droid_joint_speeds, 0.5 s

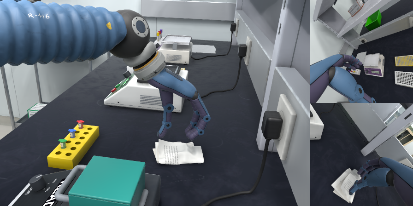R joints 81 95 -85 105 62 -56 48, 589 -753 65, 0 0 -100, 89 -46 0, 46, tips 18 18 145, 23 79 142, 6 78 142, -10 80 137. L joints 85 4 -46 78 35 -107 47, 843 -83 374, 0 0 -100, -100 0 0, 116, tips 15 27 139, 23 -111 142, 6 -111 142, -10 -112 137. Torso joints 349. Camera 239 -1185 373, 52 75 -40, 83 -56 2

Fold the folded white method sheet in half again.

[-0.06, -0.02, -0.04, -0.03, -0.02, 0.10, 0.02, 0.61, 0.000, 0.000, 0.000, 0.000, 0.000, 0.000, 0.000, 0.000, 0.000, 0.000, 0.000, 0.000, 0.00, 0.00, 0.00, 0.00, 0.00, 0.00, 0.00, 0.00, 0.000, 0.000, 0.000, 0.000, 0.000, 0.000, 0.000, 0.000, 0.000, 0.000, 0.000, 0.000, 0.000]
